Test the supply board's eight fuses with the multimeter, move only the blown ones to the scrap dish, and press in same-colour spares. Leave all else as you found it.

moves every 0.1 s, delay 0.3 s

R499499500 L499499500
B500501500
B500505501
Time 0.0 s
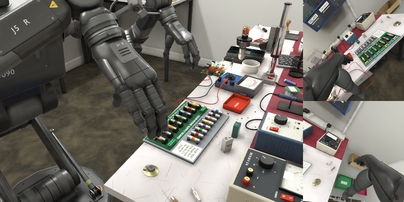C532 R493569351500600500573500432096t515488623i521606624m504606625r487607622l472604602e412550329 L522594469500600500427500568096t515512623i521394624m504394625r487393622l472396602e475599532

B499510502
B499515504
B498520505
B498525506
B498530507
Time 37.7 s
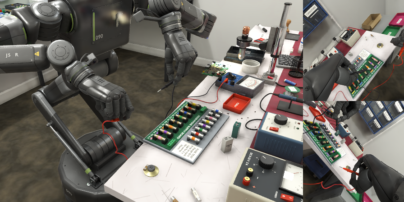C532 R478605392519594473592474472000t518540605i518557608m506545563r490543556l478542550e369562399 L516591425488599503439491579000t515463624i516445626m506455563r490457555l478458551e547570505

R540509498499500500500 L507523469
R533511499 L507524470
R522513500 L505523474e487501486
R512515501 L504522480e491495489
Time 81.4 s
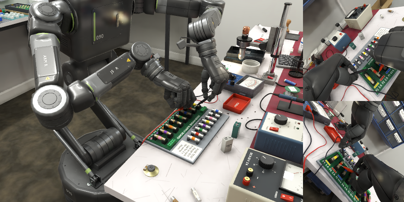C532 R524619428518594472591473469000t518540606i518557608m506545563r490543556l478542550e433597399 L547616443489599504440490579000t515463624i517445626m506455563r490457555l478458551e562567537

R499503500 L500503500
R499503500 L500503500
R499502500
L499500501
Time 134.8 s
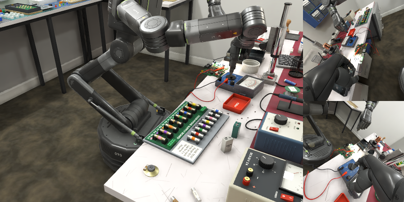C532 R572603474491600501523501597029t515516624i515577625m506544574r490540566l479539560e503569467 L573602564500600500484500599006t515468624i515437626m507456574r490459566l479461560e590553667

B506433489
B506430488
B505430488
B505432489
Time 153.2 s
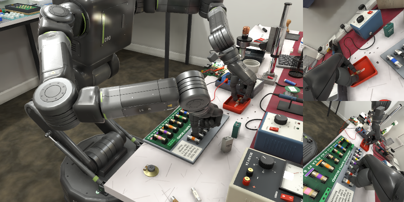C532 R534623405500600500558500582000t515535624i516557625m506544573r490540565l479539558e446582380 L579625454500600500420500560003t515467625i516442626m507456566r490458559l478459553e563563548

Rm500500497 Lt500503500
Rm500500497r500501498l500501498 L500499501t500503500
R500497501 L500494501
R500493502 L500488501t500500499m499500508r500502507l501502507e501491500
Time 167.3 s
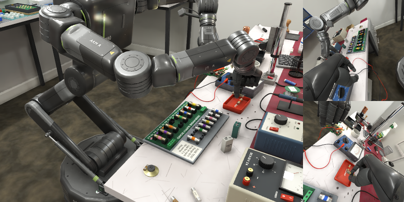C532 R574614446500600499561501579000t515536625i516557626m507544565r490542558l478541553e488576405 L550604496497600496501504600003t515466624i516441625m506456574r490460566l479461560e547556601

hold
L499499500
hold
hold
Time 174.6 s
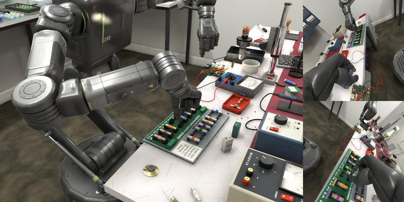C532 R520618419500600500557500582000t515536625i516557625m506544566r490541560l479540554e437579377 L551602506500600500500500600003t515466624i516441625m506456574r490460566l479461560e542556607

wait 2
R499501501
R499503501
R499506501500501499500
R500507500
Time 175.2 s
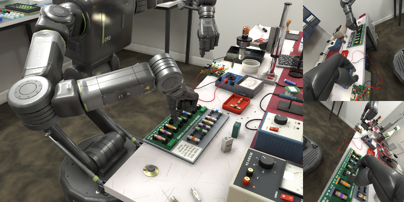C532 R519619419499600500557500582000t515536625i516557625m506544566r490541560l479540554e434579377 L551602506500600500500500600003t515466624i516441625m506456574r490460566l479461560e542556607

R499506500
R499504500
R499502500
hold
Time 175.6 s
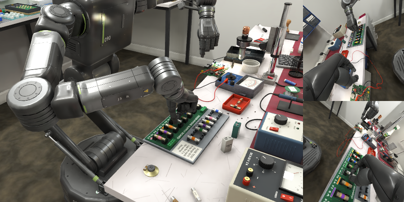C532 R519621419500600500558500581000t515536625i516557625m506544566r490541560l479540554e434580377 L551602506500600500500500600003t515466624i516441625m506456574r490460566l479461560e542556607

Rt502507498r499501499l500501499
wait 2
R499503500t502513496i502488496
R499504500t503521492i504480492
R499507500t503526489i504476489m500501498r500501499l500500499
R498509501i502475488r500501498
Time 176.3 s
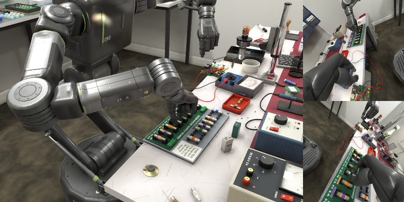C532 R519622419500600500558500581000t515536625i516557625m506544566r490542559l478541553e433581377 L551602506500600500500500600003t515466624i516441625m506456574r490460566l479461560e542556607

R497511502500500501500m500501498l500501498
R498511501m500500498r500501498
R499511500t504526489i504476489
R499511500
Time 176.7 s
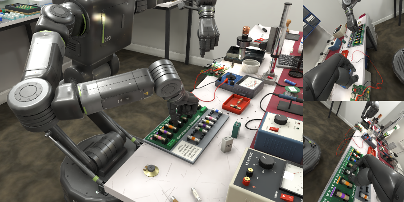C532 R519623419501600500558499581000t516537625i517556625m506545565r490542557l478541552e433581377 L551602506500600500500500600003t515466624i516441625m506456574r490460566l479461560e542556607

R499511500
hold
hold
R499506500t503522491i503482492
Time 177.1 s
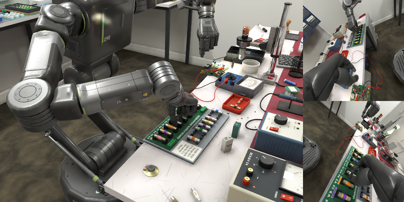C532 R519623419501600500559499581000t515536625i517555625m507545563r490543556l478542551e433581377 L551602507500600500500500600003t515466624i516441625m506456574r490460566l479461560e542556607

R499502500t502518493i502485494
R498498500t501515495i500488495
R497495501t500513496i498490496
R498495500t500511497i500491497
Rt501510497i501491497
Rt501509497i501492497
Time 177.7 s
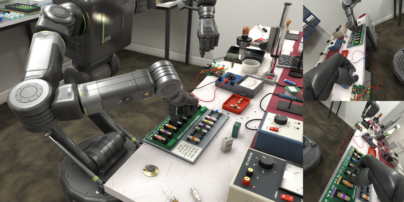C532 R519623419500600500558500581000t515536625i517556625m506545563r490543556l478542551e433581377 L551602506500600500500500600003t515466624i516441625m506456574r490460566l479461560e542556607

hold
Rt501508498i501493498m500500501r500500501l501499501
Rr500499501
Rt501507498m500500502
Rt500504499i500496499m500500501
Rt500499500i500500499m500500499r500501499l500501499
Ri500501500
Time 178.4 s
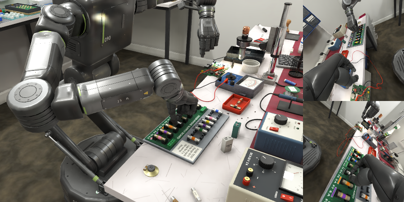C532 R519622419500600500558500581000t515536625i516557626m507545564r490542557l478541552e433581377 L551602506500600500500500600003t515466624i516441625m506456574r490460566l479461560e542556607

Rt500498500i500501500
Rt500498500i500502500
Rt500497500i500503500
Rt500497500m500500502r500499502l500499501
Ri499502500m500499507r500497504l501497504
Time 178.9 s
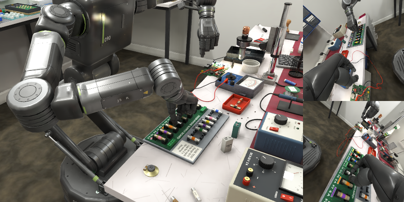C532 R519622419500600500558500581002t515535625i516559626m507545563r490543556l478542551e433581377 L551602506500600500500500600003t515466624i516441625m506456574r490460566l479461560e542556607

Rm500499505r500498506l501498506
Rr500499503l500500504
R499496501t501500500m500499504r500500502l500500502 L498499494499500500500
R499492501r500500502l500500502 L495499483499500501500
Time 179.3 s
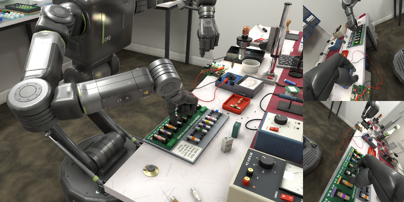C532 R519622419500600500558500581006t514532625i516561626m507544566r490542558l478541552e433581377 L551602506500600500500500600003t515466624i516441625m506456574r490460566l479461560e542556607

R498487497 L491499468498501502500
R494486491m500500502r500500502l500500502 L488499454497501502500e528494462
R489488483r500500502 L486499445496502503500
R482493476500499500500m500501502r500500502 L484499442496502503500
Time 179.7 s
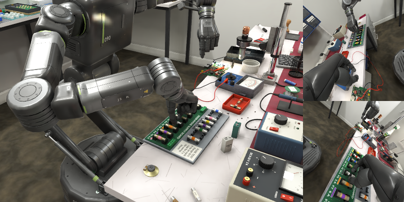C532 R519621419500600500558500581005t515532625i515562626m507543571r490541562l478540557e434580377 L550602504499600499500501600003t515466624i516441625m506456574r490460566l479461560e544556605

R480498473 L484499442496502503500
R482500477l501499501 L484498443496502503500
R488501485 L484499442495502503500e517501444
R494501493e494496499 L485499442495502503500e512501444
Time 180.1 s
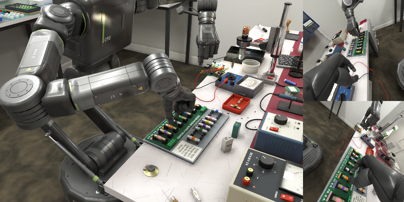C532 R515617413500600500558500581005t515532625i515562626m507543573r490541565l478540559e429578376 L545602483495600495503505600003t515466624i516441625m506456574r490460566l479461560e556555587

L486500443495502503500e508503445
L486500443496502503500e504506444
L486505446496501503500e501509447
L487510447496501503500e497512450
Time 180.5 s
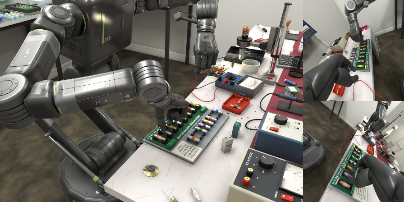C532 R510617406500600500558500582006t515532625i515562626m507544574r490541566l479539560e423576375 L538602456490599490505511599003t515466624i516441625m506456574r490460566l479461560e563555559

L487519450496501503500e494518454
L488526452495502503500e491522455
L490528460496501502500
L493524469497501501500
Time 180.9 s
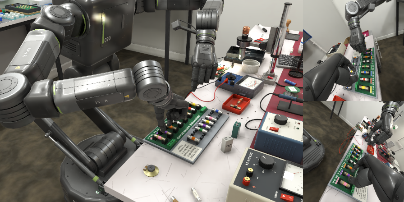C532 R510617406500600500558500582006t515532625i515562626m507544574r490541566l479539560e423576375 L532605434485598485507516599003t515466624i516441625m506456574r490460566l479461560e562560538

L495515481
L498507493
L500501500499500500500
hold
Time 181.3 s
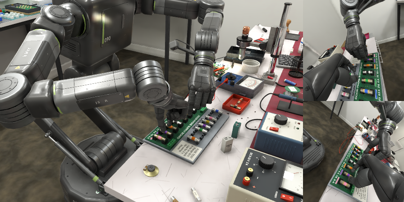C532 R510617406500600500558500582006t515532625i515562626m507544574r490541566l479539560e423576375 L528614419482597482508520598003t515466624i516441625m506456574r490460566l479461560e559566527

hold
hold
hold
hold
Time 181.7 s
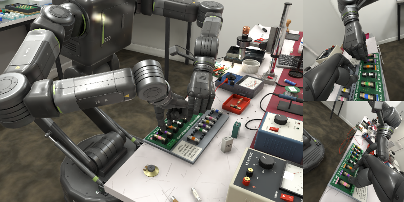C532 R510617406500600500558500582006t515532625i515562626m507544574r490541566l479539560e423576375 L528616417481596481509521597003t515466624i516441625m506456574r490460566l479461560e558568525

hold
R500499502 L500498503
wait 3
R500501502 L500505501
R500505502500499500500 L500512502500499500500
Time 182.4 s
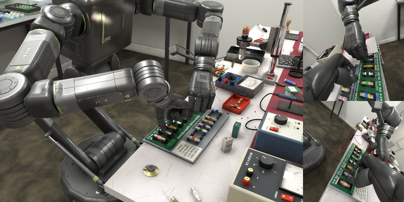C532 R510617406500600500558500582006t515532625i515562626m507544574r490541566l479539560e423576375 L528616417481596481509521597003t515466624i516441625m506456574r490460566l479461560e558568526

R500509502 L500518502
R500511502 L500519502
R499510502 L500515502
R499507501 L499509502
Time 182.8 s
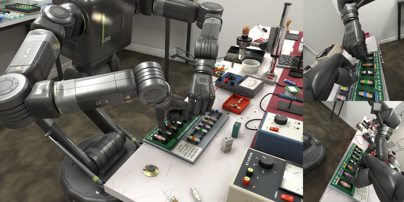C532 R510619407500600500557500582006t515532625i515562626m507544574r490541566l479539560e423576376 L528619417481596481508520598003t515466624i516441625m506456574r490460566l479461560e558569526

R500504501 L499506502500500500500
hold
Lt500503501
Rt500505499i500497500
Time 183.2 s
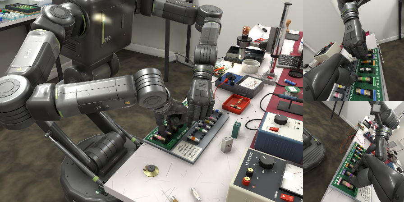C532 R510623407500600500557500582006t515532625i515562626m507544574r490541566l479539560e423578376 L528623418482596481508521597000t515464623i516441625m506456574r490460566l479461560e558572526

Rt500507499i501495500 Lt500505502
Ri501495500 L499505502t499506502
Rt500501500i501494500 Lt499507502
R500498501i500495500
